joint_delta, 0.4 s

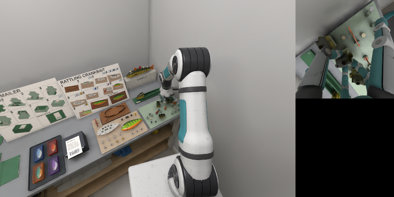R joints 11 40 99 -15 36 -107, 616 -142 48, 6 -16 -98, -31 94 -17, 29, tips 0 -22 146, 104 -34 137, 13 19 146, -12 19 146, -103 -33 138. Torso joints 699. Base. Camera 18 167 814, 63 -16 -76, -25 -97 0

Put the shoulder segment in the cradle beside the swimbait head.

R493486494505521505486t500512494i492502506m495491496r505490495l502501502 B500500500
